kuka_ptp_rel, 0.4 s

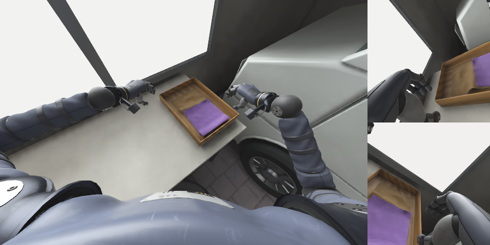R joints 12 38 -9 126 42 -64 7, 518 -200 209, 34 17 -93, 83 42 38, 45, tips 15 17 124, 21 77 126, 4 77 125, -13 77 122, -27 79 110. L joints 50 68 -63 128 31 -43 49, 518 192 210, 34 -16 -93, -84 39 -37, 44, tips 15 -17 124, 21 -76 125, 4 -76 126, -12 -77 122, -28 -79 109. Torso joints 723. Base. Head 3 58. Camera 118 5 640, 53 3 -85, 6 -100 0

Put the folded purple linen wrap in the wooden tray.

R: PTP_REL {A1 -0.19, A2 -0.06, A3 0.34, A4 0.74, A5 -0.52, A6 -0.60, A7 1.07}
L: PTP_REL {A1 0.35, A2 1.29, A3 -0.04, A4 -0.29, A5 1.97, A6 1.85, A7 -1.44}
L: GRIP(43.8)
